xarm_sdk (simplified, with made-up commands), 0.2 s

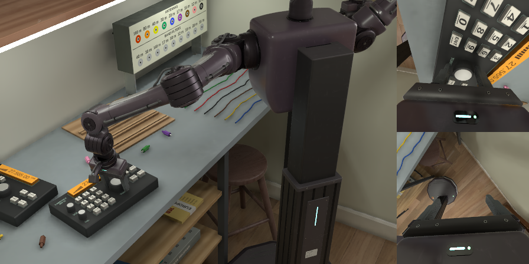R 325 -393 330, 0 0 -100, 0 -100 0, 110. L 35 620 58, 22 -18 -96, 64 77 0, 59. Base. Camera -1244 736 1038, 81 -25 -53, -31 -95 -3
right.set_servo_cartesian([325.3, -393.5, 329.6, -180.0, 0.1, 0.0])
right.set_gripper_position(850)
left.set_servo_cartesian([34.8, 619.8, 57.9, 179.8, 16.2, 140.4])
left.set_gripper_position(453)
base.move(0.0, 0.0, 0.0)

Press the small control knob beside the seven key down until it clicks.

right.set_servo_cartesian([325.4, -393.3, 329.3, -179.9, 0.2, 0.0])
left.set_servo_cartesian([34.8, 619.8, 60.2, 179.8, 16.2, 140.4])
left.set_gripper_position(491)
base.move(0.0, -0.1, 0.0)
